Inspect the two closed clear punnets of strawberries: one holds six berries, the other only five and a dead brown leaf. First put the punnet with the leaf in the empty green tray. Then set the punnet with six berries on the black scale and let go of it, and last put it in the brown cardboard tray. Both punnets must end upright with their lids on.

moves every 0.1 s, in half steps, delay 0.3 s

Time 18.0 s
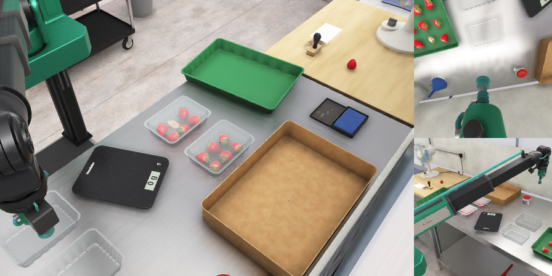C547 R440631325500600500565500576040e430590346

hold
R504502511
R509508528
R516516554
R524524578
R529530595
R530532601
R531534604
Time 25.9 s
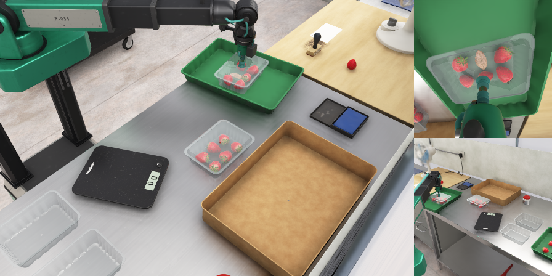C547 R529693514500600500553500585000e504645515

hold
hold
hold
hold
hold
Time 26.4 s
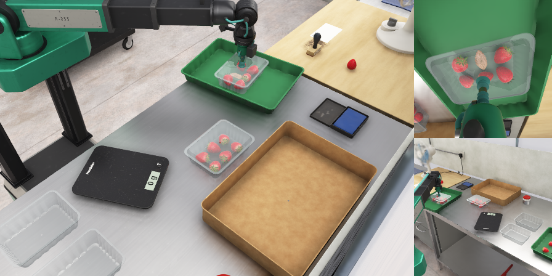C547 R529693514500600500553500585040e504646515

R500482500
R499460496
R494440477
R489432453500502500500
R482452423500504500500
R476476400500506500500
R474496389500506500500
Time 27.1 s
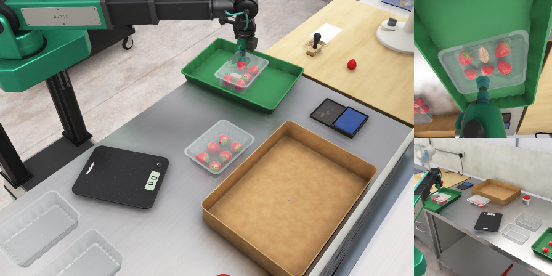C547 R528684511500600500554500584040e504640514

R475498385500504500500
R475498383500504500500
R475500387500506500500
R475500387498506502500
R475500387498504502500
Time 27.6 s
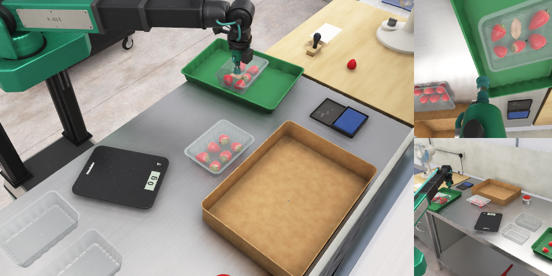C547 R522679485500600500557499582040e498634493

R475500387500504500500
R475500387500506500500
R475500387500506500500
R476502390498506500500
R477508398
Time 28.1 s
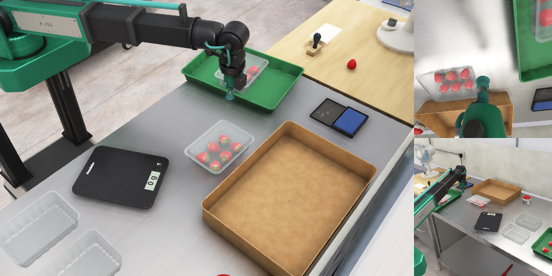C547 R516680456500600501561500579040e493634467

R480516411500504500500
R486522436500504500500
R492526466500504500500
R496518489
hold
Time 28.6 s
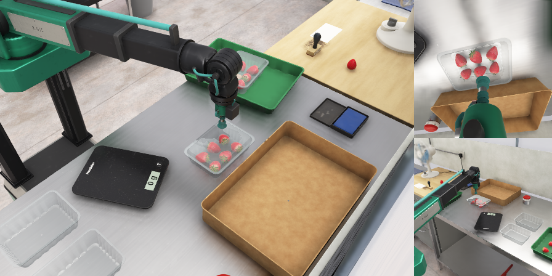C547 R510682430500600501564499577040e489635444

hold
hold
R500514500500500500460
R500530500
R500538500
R500536500
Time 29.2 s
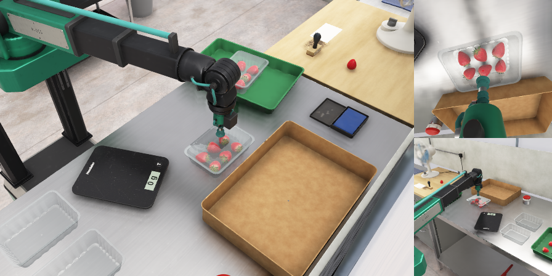C547 R509685427500600500565500576040e488638440

R500528500
R500520500
hold
hold
hold
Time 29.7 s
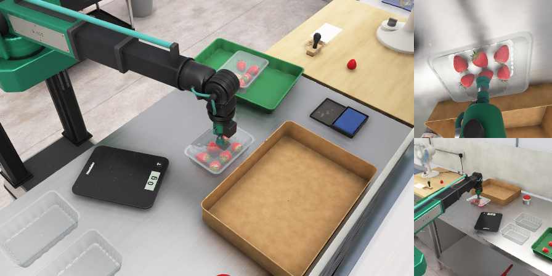C547 R509693427500600500565500576000e488645440

hold
hold
hold
R500486500
R496466497
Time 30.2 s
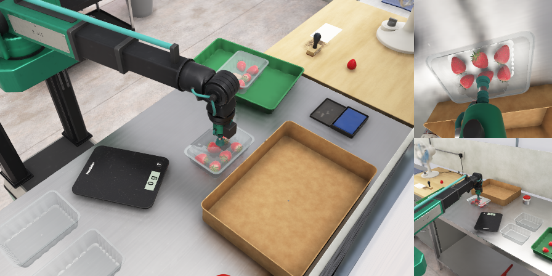C547 R509693427500600500565500576000e488646440

R479440494
R459424488
R430434483500494500500
R407454476500488502500
R389478471500482502500
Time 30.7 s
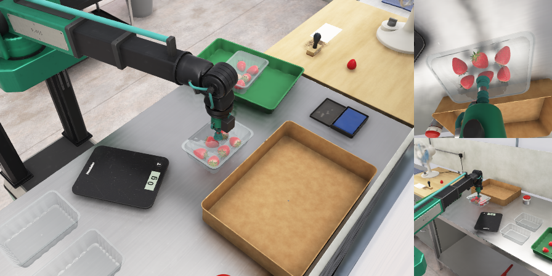C547 R508687427500600500565500576000e486640440

R384490468500478500500
R382500467500474500500
R386500468498474500500
R388500469498476500500
R386500468500476500500
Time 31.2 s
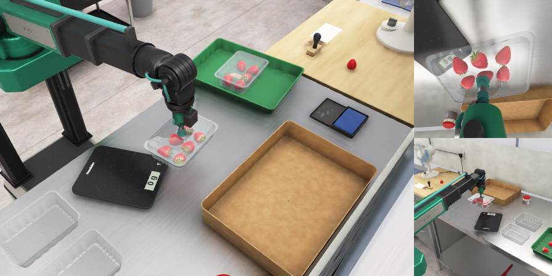C547 R481677419500600501554499584000e465632435

R391504471500476502500
R399510473500476502500
R413522477500478502500
R434534481500482500500
R458542488
